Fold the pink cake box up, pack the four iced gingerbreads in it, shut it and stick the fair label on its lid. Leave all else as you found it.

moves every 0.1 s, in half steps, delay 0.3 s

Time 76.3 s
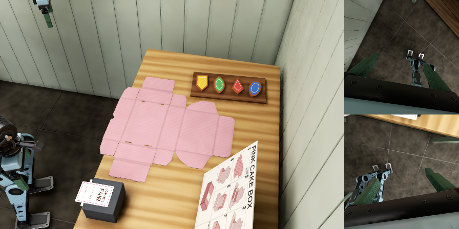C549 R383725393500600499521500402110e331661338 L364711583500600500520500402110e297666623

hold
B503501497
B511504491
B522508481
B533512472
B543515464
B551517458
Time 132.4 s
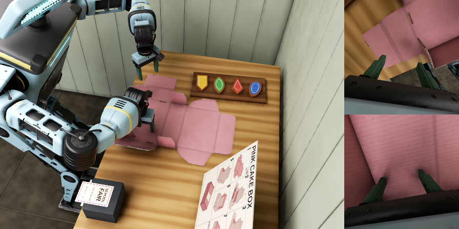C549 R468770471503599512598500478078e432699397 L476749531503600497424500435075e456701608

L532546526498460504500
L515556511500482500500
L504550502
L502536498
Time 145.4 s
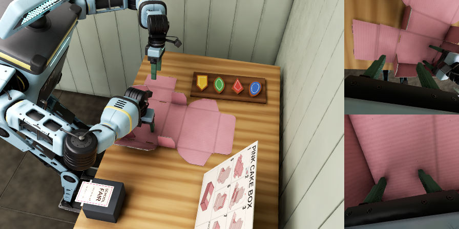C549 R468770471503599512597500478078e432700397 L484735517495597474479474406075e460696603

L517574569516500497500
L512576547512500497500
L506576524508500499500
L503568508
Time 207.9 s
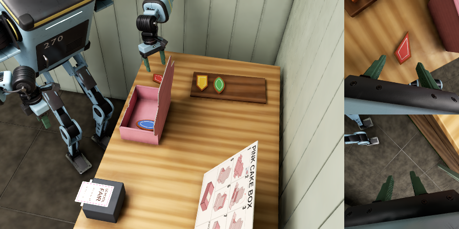C549 R381734451500600500570500429040e305679440 L481755549515597479419500442074e498694634

L509554487
L509554487
L507544489
L506530494
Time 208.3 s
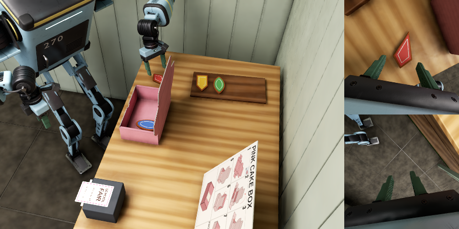C549 R381734451500600500570500429040e305679440 L482760548515597479419500441074e499697633

L502516496
hold
hold
L500504500500500500495
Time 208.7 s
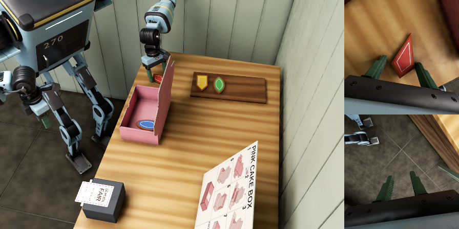C549 R381734451500600500570500429040e305679440 L484770546515597479419500441071e499701630

hold
L500504500500500500495
hold
L500504500502500500495
hold
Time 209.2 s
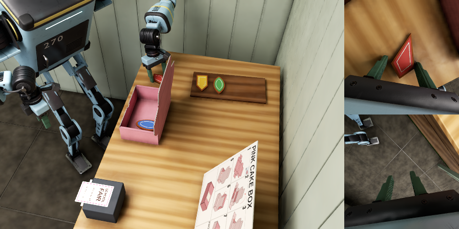C549 R381734451500600500570500429040e305679440 L484770546515597479419500441066e499701630

L500504500500500500495
hold
hold
hold
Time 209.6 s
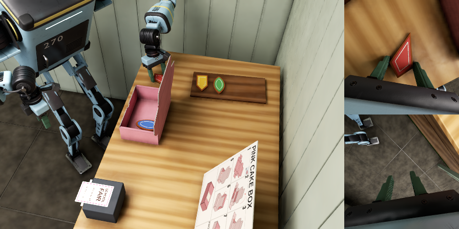C549 R381734451500600500570500429040e305679440 L484770545515597479419500441058e499701630

L500480500
L500456500500496500500
L500434496502490502500e508468493
L497424492504484504500e509468481
L495420484506472506500e511474465
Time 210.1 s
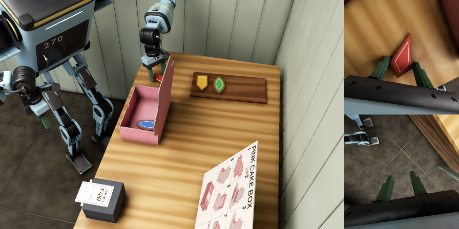C549 R381734451500600500570500429040e305679440 L484769546515597479419500441057e499701630

L494424474506462506500e514474449
L493440454506460504500e514486423
L489460437504464502500e511492409
L484482425500470500500
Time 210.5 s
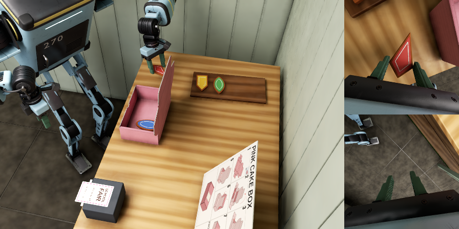C549 R381734451500600500570500429040e305679440 L483752544515597483428499431057e500694627

L486494419498476496500
L486498417498478496500
L486500417498480496500
L484500419498480494500
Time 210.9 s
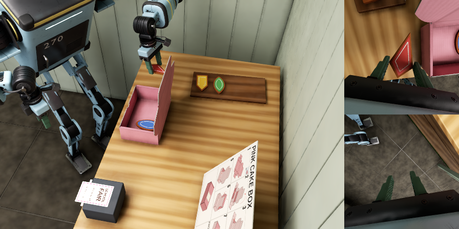C549 R381734451500600500570500429040e305679440 L481743534516598490447500415057e503692608

L484500419498480494500e478496413
L486500425498482496500e474494422
L487500431498482496500e473498430
L490500443498486496500
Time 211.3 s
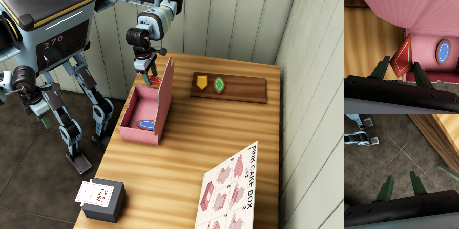C549 R382734451500600500570500429040e305679440 L477743513521597493464501407057e500694587

L491500457498490498500
L496498476498494498500
L499500492
hold
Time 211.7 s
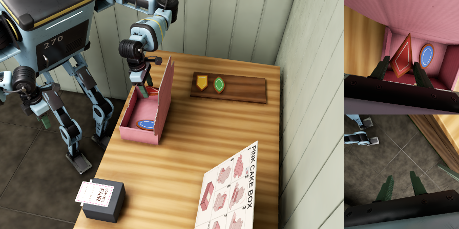C549 R381734451500600500570500429040e305679440 L475743498525597495476501403057e494693572

hold
L496524502
L494550504
L496574504
